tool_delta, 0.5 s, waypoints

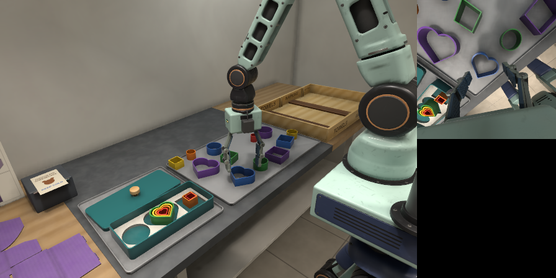R 85 465 753, 1 100 0, 98 -1 22, 87. Base. Camera 535, -2 44 90, 100 6 0

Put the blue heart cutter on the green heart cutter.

R501501530500500500500
